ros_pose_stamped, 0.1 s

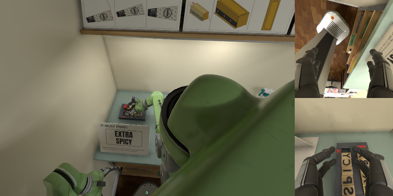R 515 -374 903, 64 42 -64, 56 -83 2, 42, tips 18 -29 147, 18 29 147, -18 30 147, -18 -29 146. L 250 1 968, -22 -21 -95, 69 -72 0, 126, tips 18 74 147, 18 -74 147, -18 -74 147, -18 74 147. Base. Head -50 49. Camera 83 -62 1635, 42 -50 -75, -77 -64 0
right_pose: {position: {x: 0.5155, y: -0.3739, z: 0.9026}, orientation: {x: -0.865, y: -0.269, z: -0.407, w: 0.116}}
right_gripper: {position: 0.0424}
right_thumb: {thumb_x: 0.0184, thumb_y: -0.0291, thumb_z: 0.1469}
right_index: {index_x: 0.0184, index_y: 0.0294, index_z: 0.1465}
right_middle: {middle_x: -0.0184, middle_y: 0.0304, middle_z: 0.1469}
right_ring: {ring_x: -0.0184, ring_y: -0.0288, ring_z: 0.1463}
left_pose: {position: {x: 0.2503, y: 0.0005, z: 0.9681}, orientation: {x: 0.917, y: 0.369, z: -0.141, w: 0.056}}
left_gripper: {position: 0.1261}
left_thumb: {thumb_x: 0.0184, thumb_y: 0.0740, thumb_z: 0.1466}
left_index: {index_x: 0.0184, index_y: -0.0741, index_z: 0.1465}
left_middle: {middle_x: -0.0184, middle_y: -0.0741, middle_z: 0.1465}
left_ring: {ring_x: -0.0184, ring_y: 0.0741, ring_z: 0.1465}
base: {forward: 0.0000, left: 0.0000, turn_left: 0.000}
head: {pan: -0.874, tilt: 0.851}

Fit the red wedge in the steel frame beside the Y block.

right_pose: {position: {x: 0.4666, y: -0.3851, z: 0.9075}, orientation: {x: -0.894, y: -0.264, z: -0.350, w: 0.096}}
right_gripper: {position: 0.0427}
right_thumb: {thumb_x: 0.0184, thumb_y: -0.0293, thumb_z: 0.1469}
right_index: {index_x: 0.0184, index_y: 0.0299, index_z: 0.1464}
right_middle: {middle_x: -0.0184, middle_y: 0.0301, middle_z: 0.1468}
right_ring: {ring_x: -0.0184, ring_y: -0.0291, ring_z: 0.1460}
left_pose: {position: {x: 0.2501, y: 0.0009, z: 0.9681}, orientation: {x: 0.917, y: 0.369, z: -0.141, w: 0.056}}
base: {forward: 0.0001, left: 0.0000, turn_left: 0.000}
